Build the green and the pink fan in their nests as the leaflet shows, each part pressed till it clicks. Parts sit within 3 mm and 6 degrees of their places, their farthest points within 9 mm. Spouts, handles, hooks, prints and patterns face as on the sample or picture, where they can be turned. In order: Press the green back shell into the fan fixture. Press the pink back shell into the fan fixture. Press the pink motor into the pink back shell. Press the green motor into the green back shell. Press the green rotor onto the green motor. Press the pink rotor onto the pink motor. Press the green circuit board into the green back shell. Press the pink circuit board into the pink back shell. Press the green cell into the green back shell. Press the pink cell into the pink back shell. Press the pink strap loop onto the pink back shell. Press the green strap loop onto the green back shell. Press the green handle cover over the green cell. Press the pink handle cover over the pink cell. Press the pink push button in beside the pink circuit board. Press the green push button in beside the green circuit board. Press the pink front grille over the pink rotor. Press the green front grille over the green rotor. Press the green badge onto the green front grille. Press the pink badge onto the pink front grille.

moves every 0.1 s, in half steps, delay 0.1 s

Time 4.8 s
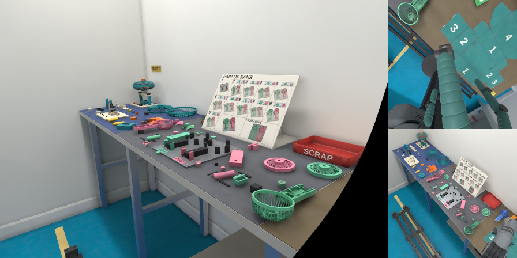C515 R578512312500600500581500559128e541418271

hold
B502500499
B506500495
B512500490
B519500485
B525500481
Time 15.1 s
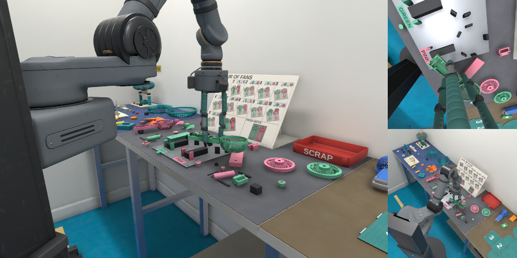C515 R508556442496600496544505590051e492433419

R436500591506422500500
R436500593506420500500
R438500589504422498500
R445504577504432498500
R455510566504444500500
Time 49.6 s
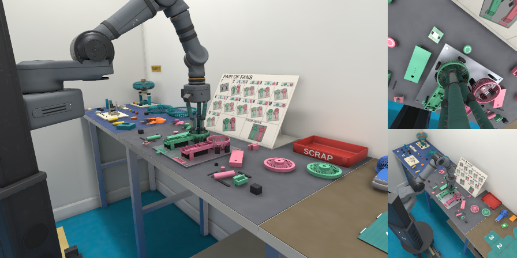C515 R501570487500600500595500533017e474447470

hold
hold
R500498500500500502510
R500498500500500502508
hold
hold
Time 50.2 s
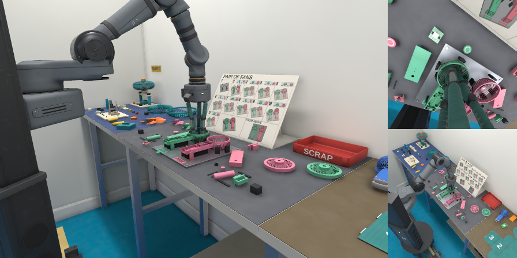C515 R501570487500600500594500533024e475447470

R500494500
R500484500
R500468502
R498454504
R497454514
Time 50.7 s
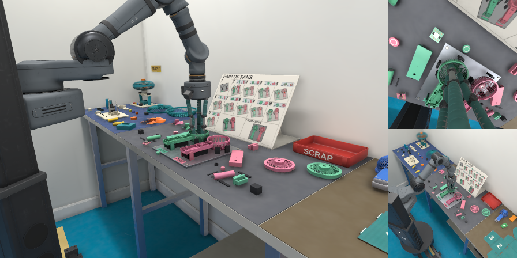C515 R501566487500600500595500533025e473445469

R493470530
R488486553500500500512
R483498571
R480502587
R478502597
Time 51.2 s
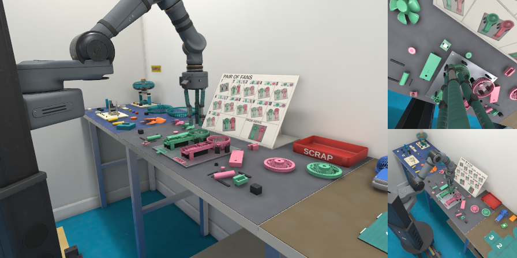C515 R499559498500600500594500533032e468442474

R477506601500502498500
R478512599
R476518599
R478522599
R480524593
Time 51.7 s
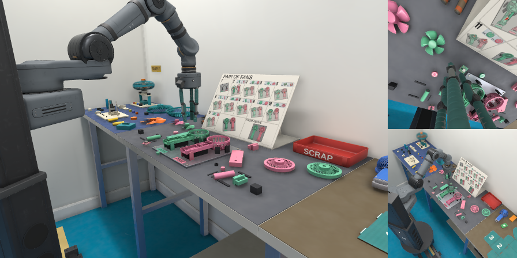C515 R493561524500600499595500532037e462450492

R484522579
R487516559
R492510536502502500500
R497506520
hold
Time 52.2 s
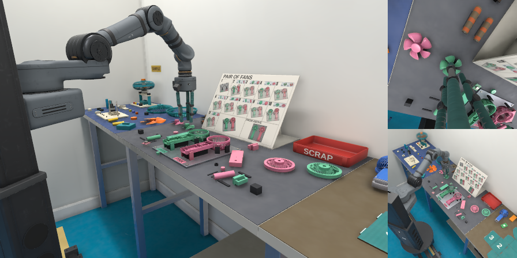C515 R488566543500600499595500531037e458461504

R500502502
hold
hold
hold
R500506500
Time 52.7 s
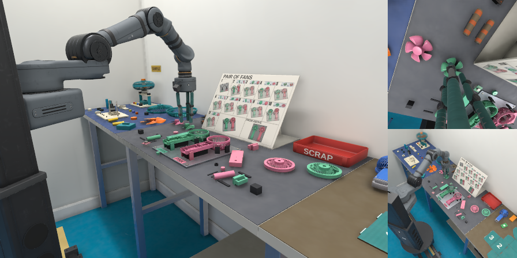C515 R488567544500600500595500531037e458462504

R500512502
R500516502
R500516500
R500512500
R500508500
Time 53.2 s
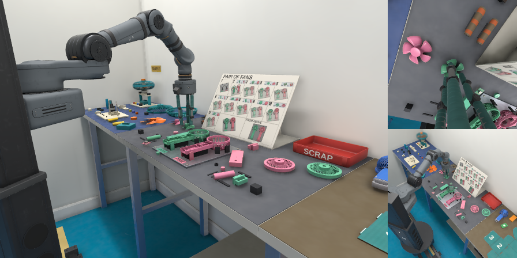C515 R488570544500600500595500531037e459464505

hold
R500502500
R500500500500498500472
hold
R500500500500500500500
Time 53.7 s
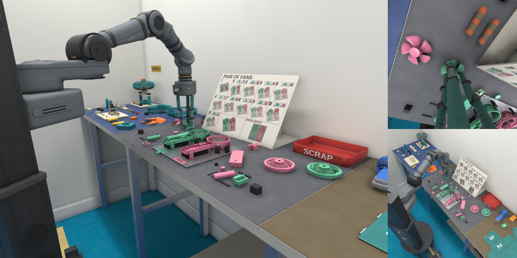C515 R488571544500600500595500532035e459465505

hold
hold
hold
hold
hold
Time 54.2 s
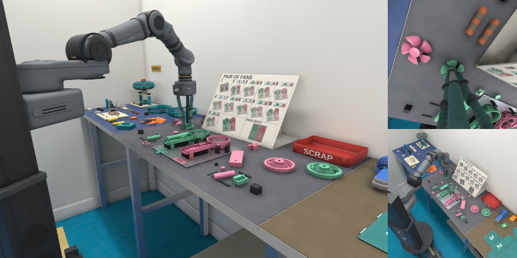C515 R488571544500600500595500532022e459465505

hold
hold
R502486494
R503470486500498500500
R509446468500496500500
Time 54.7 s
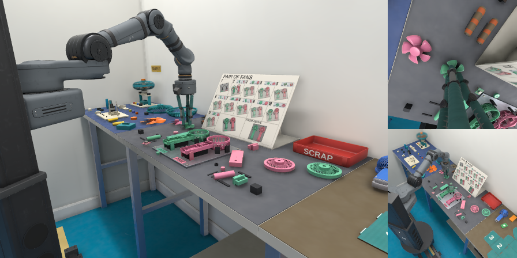C515 R488569544500600500595500532021e459464505

R512430447500494500500
R517438423500492502500
R522460405498490502500
R523482397498488502500
R523496395498488502500
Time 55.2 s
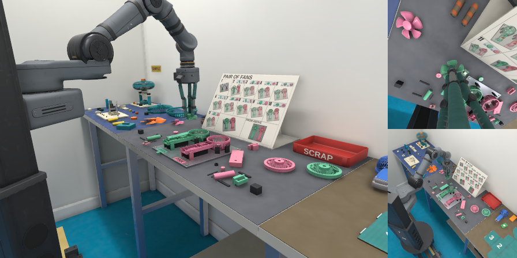C515 R493555525500600501592499539021e460448492

R523500395498488500500
R523500395498490500500
R521502399498490500500
R520506409498490500500
R517512427498492500500
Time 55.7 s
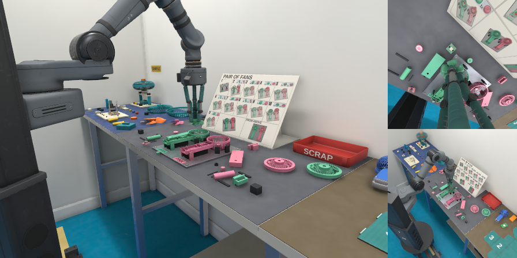C515 R499555497500600500587500548021e466440474

R512516447500494500500
R507514470500496500500
R503510486
R500506498
R500504500
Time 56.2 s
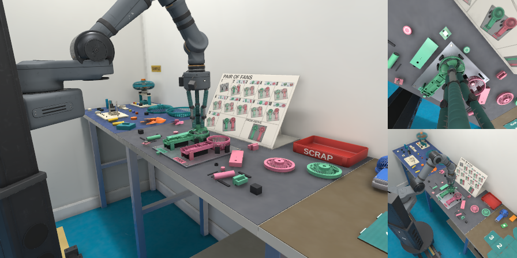C515 R501559487500600500585500552021e469440466

R500502500
hold
hold
R500502502498496500500
R498506502498492500500
R498508502
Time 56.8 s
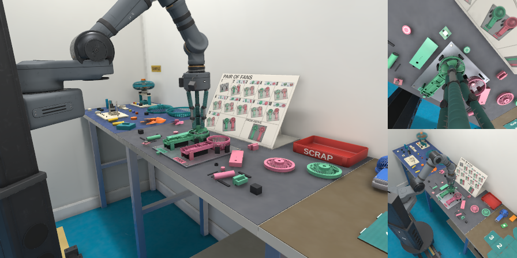C515 R501559487500600500585500553021e470440467

R500510500500496500500
R500512498
R500516500
R500516500
R500514500
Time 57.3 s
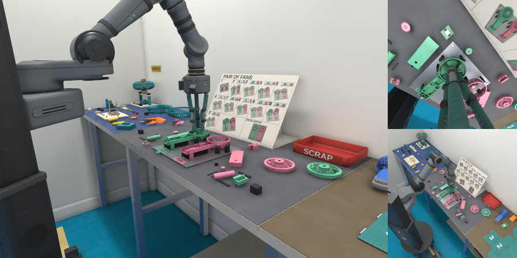C515 R501562487500600499583500556021e471442468

R500512500
R500512500
R500516500
R500522500
R500526500
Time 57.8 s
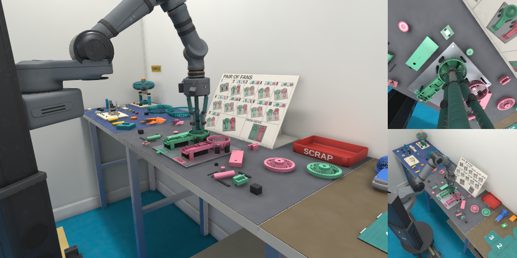C515 R501564487501600500583500556021e472444469

R500526500
hold
hold
R500518500
R500510500
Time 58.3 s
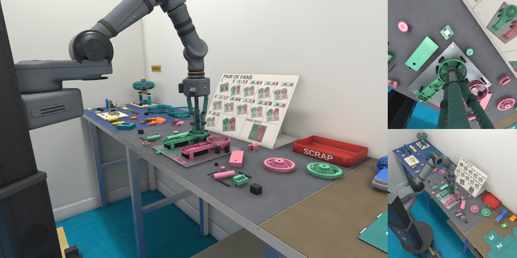C515 R501564487501600500583499556021e472444469

R500504500
R498500500
R498498500
hold
hold
R500498500500502500510
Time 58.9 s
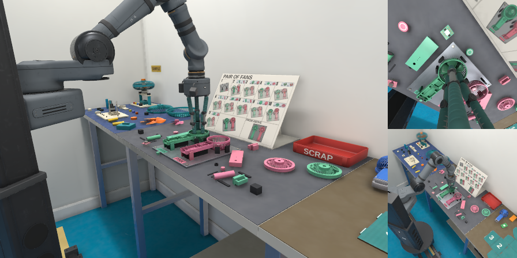C515 R501564487501600499583500556021e472443469

R500498500500502500509
hold
hold
R500498500
R500492500
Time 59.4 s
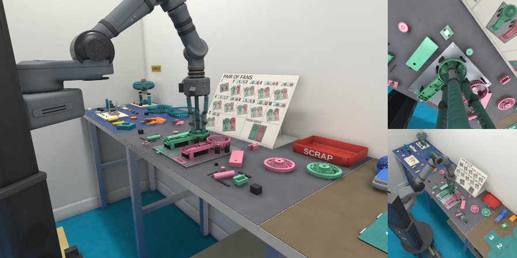C515 R501564487501600499583500555030e472443469

R498484502
R496474508
R493474522
R488484541
R481494561500500500507
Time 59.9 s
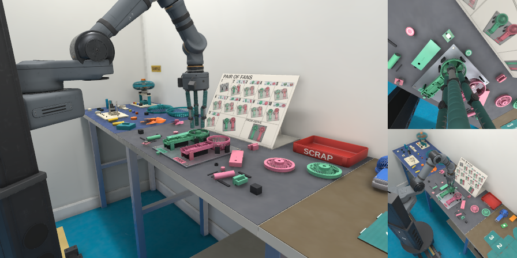C515 R500559490501600500583500555030e469441469

R474498579
R470500591
R466500598
R466502600
R468504598
